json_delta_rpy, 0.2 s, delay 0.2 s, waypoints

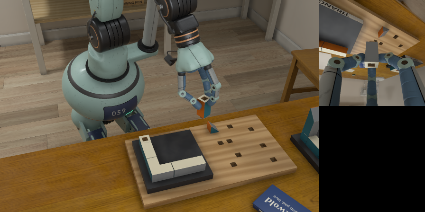R 481 33 135, 46 9 -89, 26 94 22, 22, tips 0 -22 147, 17 11 146, -13 7 144. Base. Camera 979 -424 658, -65 42 -63, 53 85 1

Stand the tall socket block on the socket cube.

{"arm": {"position": {"x": -13.5, "y": -78.2, "z": 8.1}, "rotation": {"roll": -0.1, "pitch": 0.4, "yaw": -55.4}, "grip": 0.05, "thumb": {"thumb_x": 0.0, "thumb_y": 7.2, "thumb_z": -2.2}, "index": {"index_x": -5.9, "index_y": -7.5, "index_z": -3.9}, "middle": {"middle_x": 2.2, "middle_y": -1.2, "middle_z": -0.9}}}
